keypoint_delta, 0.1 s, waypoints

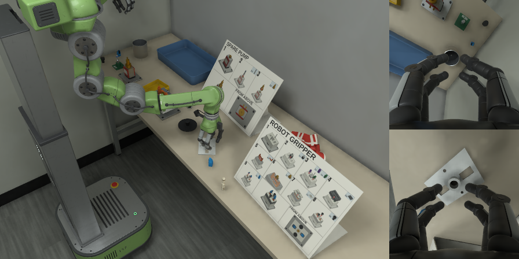R 63 1083 1100, -1 100 0, 63 1 78, 38, tips 18 -27 147, 18 27 147, -18 27 147, -18 -27 147. L -382 803 1839, 0 100 0, -91 0 41, 19, tips 18 18 147, 18 -18 147, -18 -18 147, -18 18 147. Base. Camera 1124, 0 68 74, 100 1 0

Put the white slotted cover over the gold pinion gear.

R501511500500500501499500501t500500500i500500500m500500500r500500500 L500501501503499498495499501i500500500m500500499r500500500 B501500500
